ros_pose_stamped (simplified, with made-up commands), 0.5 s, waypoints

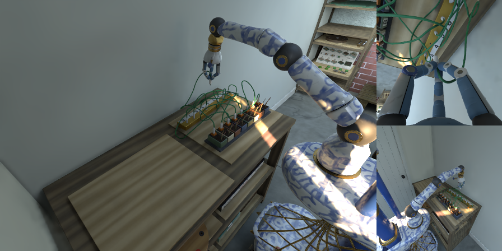R 711 -14 1069, 17 -5 -98, 99 0 17, 1, tips 0 -13 147, 5 2 148, -6 2 148. Base. Camera 99 766 1537, 55 -55 -63, -72 -69 -3
pose: {position: {x: 0.7111, y: -0.0137, z: 1.0690}, orientation: {x: 0.705, y: 0.704, z: 0.043, w: 0.076}}
gripper: {position: 0.0008}
thumb: {thumb_x: 0.0000, thumb_y: -0.0133, thumb_z: 0.1467}
index: {index_x: 0.0052, index_y: 0.0023, index_z: 0.1479}
middle: {middle_x: -0.0059, middle_y: 0.0018, middle_z: 0.1482}
base: {forward: 0.0000, left: 0.0000, turn_left: 0.000}

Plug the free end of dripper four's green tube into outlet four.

pose: {position: {x: 0.7143, y: -0.0153, z: 1.0639}, orientation: {x: 0.704, y: 0.704, z: 0.044, w: 0.083}}
gripper: {position: 0.0001}
thumb: {thumb_x: 0.0000, thumb_y: -0.0053, thumb_z: 0.1427}
index: {index_x: -0.0078, index_y: -0.0046, index_z: 0.1399}
middle: {middle_x: 0.0081, middle_y: -0.0051, middle_z: 0.1402}
base: {forward: 0.0000, left: -0.0001, turn_left: 0.000}
